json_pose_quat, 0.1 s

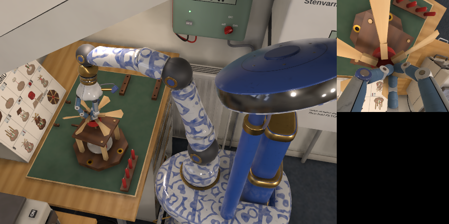R 492 -47 1042, 3 25 -97, 21 95 25, 6, tips 0 -7 145, 9 5 146, -13 8 145. Base. Camera 52 721 2062, 12 -63 -77, -98 -19 0
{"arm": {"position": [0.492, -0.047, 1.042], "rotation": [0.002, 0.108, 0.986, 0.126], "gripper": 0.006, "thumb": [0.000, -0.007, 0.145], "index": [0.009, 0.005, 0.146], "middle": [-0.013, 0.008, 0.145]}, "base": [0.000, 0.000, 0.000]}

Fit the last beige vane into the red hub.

{"arm": {"position": [0.492, -0.045, 1.037], "rotation": [0.005, 0.107, 0.985, 0.132], "gripper": 0.001, "thumb": [0.001, -0.006, 0.145], "index": [-0.004, 0.005, 0.140], "middle": [-0.001, 0.005, 0.139]}}
